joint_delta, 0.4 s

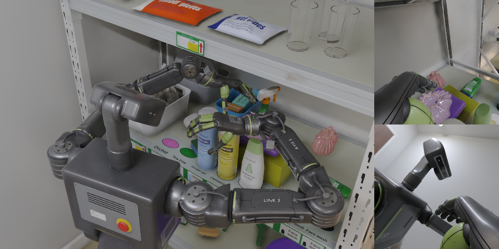R joints 109 75 -92 120 6 74 103, 232 -146 308, -37 67 -64, -32 56 77, 80, tips 15 -1 124, 21 94 126, 4 94 126, -12 94 122, -27 93 108. L joints 93 6 -62 77 83 -62 38, 499 -176 282, -16 -49 -86, -75 63 -21, 96, tips 15 12 123, 21 -101 126, 4 -106 125, -13 -107 122, -28 -104 102. Torso joints 451. Base. Camera -665 -522 1065, 74 35 -58, 42 -91 -1

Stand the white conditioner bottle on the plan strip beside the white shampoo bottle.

R502501501499501501502499t500500500i500500500m500500500l500502500 L502530472455473539421500t500500500i500496499m500500500r500500500l500500500 T498
